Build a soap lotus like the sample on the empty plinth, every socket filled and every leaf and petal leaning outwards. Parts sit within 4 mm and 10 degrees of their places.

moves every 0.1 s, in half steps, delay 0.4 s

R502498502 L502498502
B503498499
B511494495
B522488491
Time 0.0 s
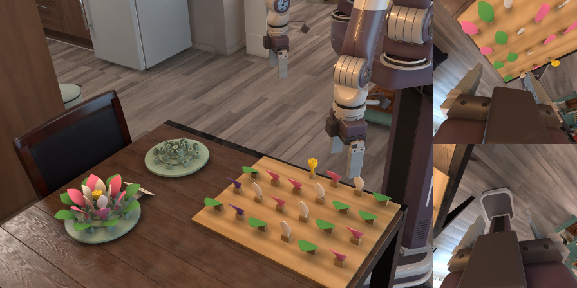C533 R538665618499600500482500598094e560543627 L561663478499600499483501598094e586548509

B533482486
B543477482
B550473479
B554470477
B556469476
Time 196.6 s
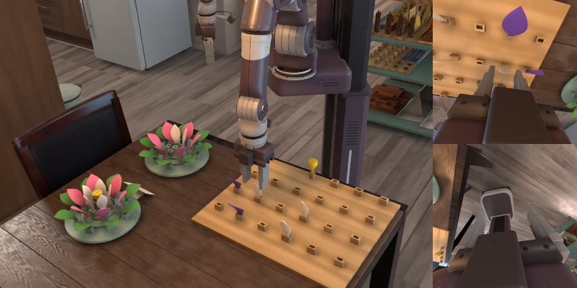C533 R481665659499600500500500600094e517550666 L510699505500600499421501561044e521575526

hold
L502496502500500502460
L502498502500500502460
L502498502500500500460
L502498502500500500490
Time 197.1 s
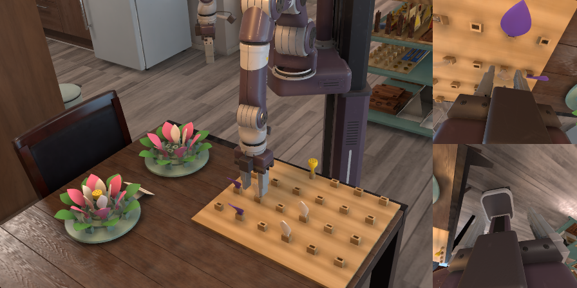C533 R481665659499600500500500600094e517550666 L510702505500600498421501561044e520578525

L502498502500500500490
L502498502500500500490
hold
hold
hold
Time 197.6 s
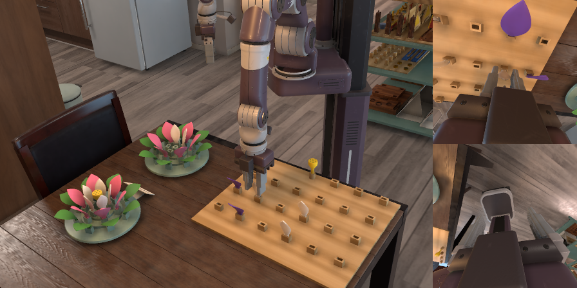C533 R481665659499600500500500600094e517550666 L510701505500600498421501561030e520578525

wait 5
L502482504
L502462504
L500436502
L498416504
L482404518500504500500
L460406538500510498500
L435434564502526498500
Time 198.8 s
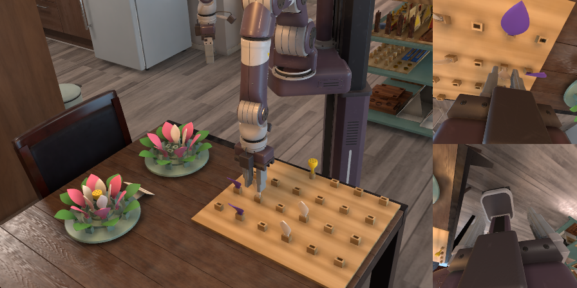C533 R481665659499600500500500600094e517550666 L510696505500600498421501561030e522572529

L418466582502542500500
L407484591502552500500
L404488593502556502500
L406488593504556502500
L406488593504556502500
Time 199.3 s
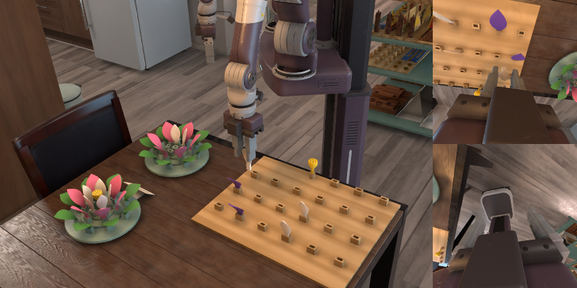C533 R481665659499600500500500600094e517550666 L498675517500600497433502574030e520558546

L406488593502556502500
L404488593502556502500
L404488593504556500500
L404488593504556500500
L407490591502554502500
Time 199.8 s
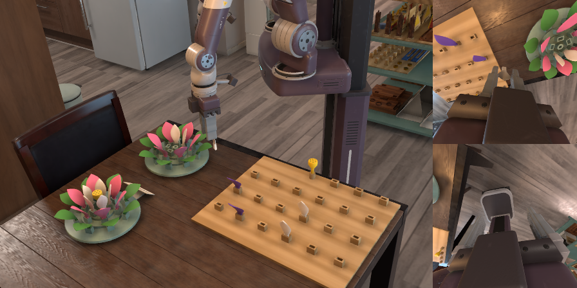C533 R481665659499600500500500600094e517550666 L475673539500600498473502596030e509558560

L411492588502548502500
L427502573502534502500
L444514555502520502500
L471520529
L491520511
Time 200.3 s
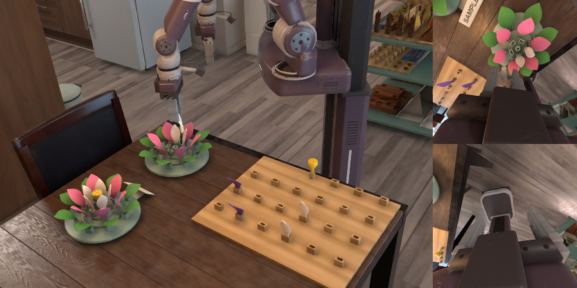C533 R481665659499600500500500600094e517550666 L448670565500600498525502597030e496563572

L500512502
hold
hold
L502508500
L500522500
